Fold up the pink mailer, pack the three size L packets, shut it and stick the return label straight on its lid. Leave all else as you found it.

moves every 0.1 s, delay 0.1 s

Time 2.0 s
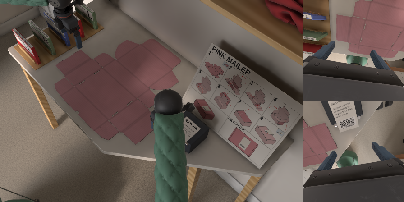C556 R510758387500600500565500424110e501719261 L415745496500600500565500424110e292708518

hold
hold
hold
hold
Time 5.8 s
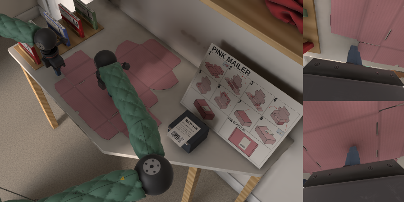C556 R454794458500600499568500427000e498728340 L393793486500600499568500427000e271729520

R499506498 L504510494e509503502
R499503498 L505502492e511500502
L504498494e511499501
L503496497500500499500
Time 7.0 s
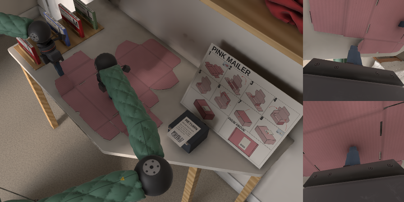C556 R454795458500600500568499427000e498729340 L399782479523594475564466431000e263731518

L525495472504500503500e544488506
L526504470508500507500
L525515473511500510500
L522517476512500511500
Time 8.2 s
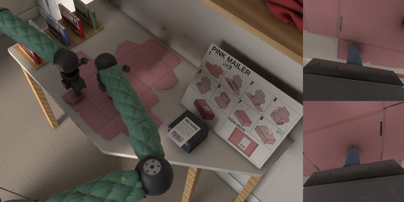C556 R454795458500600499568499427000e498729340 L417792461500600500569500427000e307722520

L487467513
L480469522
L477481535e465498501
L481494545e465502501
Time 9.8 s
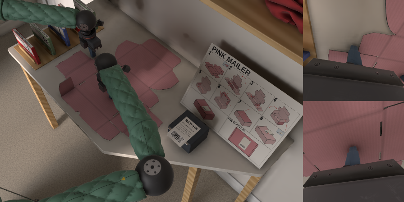C556 R454795458500600499568499427000e498729340 L428796519500600499569500427000e302727521

L506498492
L503496495500500499500
L502489495496500495500
L503482494491500492500
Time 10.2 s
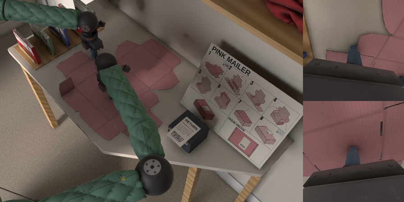C556 R454795458500600499568499427000e498729340 L430794518502600498569497427000e302727521

L505478492488500489500
L508476489486500487500
L511476485486501487500e494508501
L514478482488501489500
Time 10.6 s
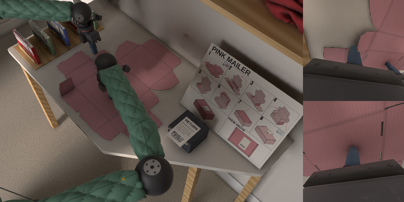C556 R454795458500600499568499427000e498729340 L433785515519596480566472430000e296729521

L518482478493500493500
L522488474498500498500
L525495471503500504500
L526505470508500508500e546491495
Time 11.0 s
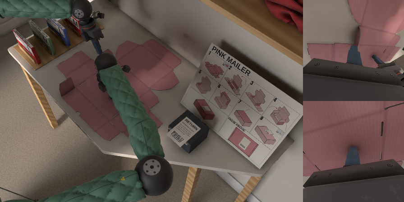C556 R454795458500600500568500427000e498729340 L441779505523595476565467431000e303728521

L525514471511500510500e552488492
L521517475512500511500
L516521480511500511500
L512522486510500509500
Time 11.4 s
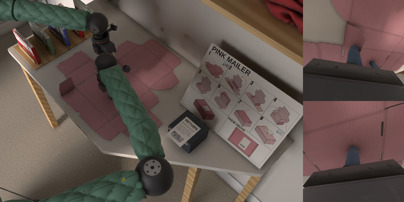C556 R454795458500600500568500427000e498729340 L450786496509599490568487428000e317724518

L507520491508501506500
L503515494505501504500
L501508497502500502500
R500501499 L500501499
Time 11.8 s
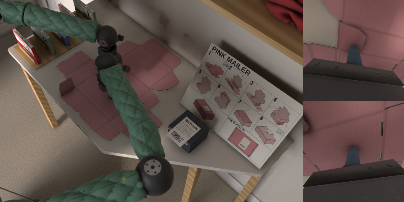C556 R454795458500600500568500427000e498729340 L453793493500600500568500427000e328724516

R504491496 L498489501e503497499
R512481492 L494476505e497491500
R524474487 L486465513e488489502
R532478484 L477467517e480492504
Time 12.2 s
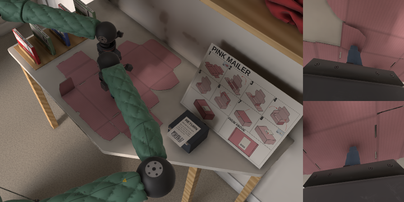C556 R460790455500600500568500427000e499726336 L450786496500600500568500427000e325719516

R539486484 L469478509
R543493485 L464491494
R545496485 L473502478
R544496485 L487507466
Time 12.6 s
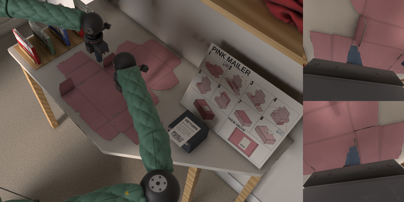C556 R478786449500600500568500427000e502725325 L437781495501600500569499427000e312718519

R544496484e504502484 L499510460e517503497
R544497484e503502486 L505511459e522502496
R538496487e502503490 L506509463
R531497489 L505508471
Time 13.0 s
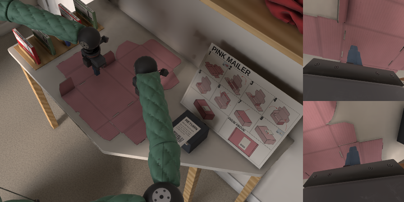C556 R496785443500600500568500427000e504725317 L438786479500600500569500427000e318718518

R518497494 L502504483
L500501494
R499498499
hold
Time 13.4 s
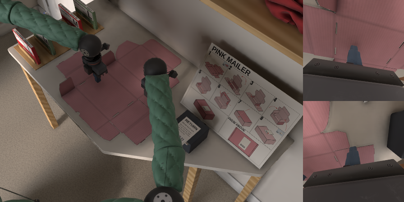C556 R501784442500600500568500427000e504725315 L439787474500600500569500427000e320718517

hold
hold
R500512500 L504510494
R501525500 L508521489
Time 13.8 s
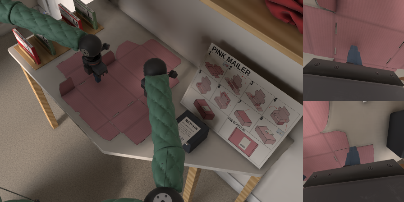C556 R501786442500600500568500427000e504726315 L439789474500600500569500427000e321719517

R501528500500499500500 L507521491
R499521501 L503512497
R494510503 L499506499
R492502505 L498503499
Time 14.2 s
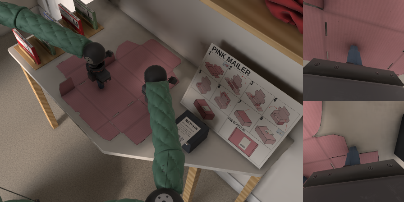C556 R500796443500600500569500428000e504731316 L441795472500600500569500427000e324723517

L499503499
R498497502501500500500
R498491502505500504500
R497483502509500508500
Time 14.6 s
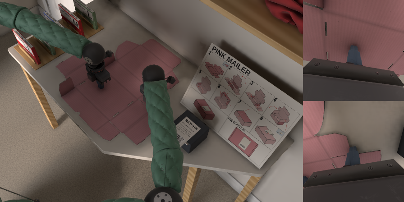C556 R500794444498600502569503427000e504731316 L441795472500600500569500427000e324723517

R494478504512500511500
R491476507513500512500
R488476511513500512500e501510494
R485478515512500511500 Le505502499
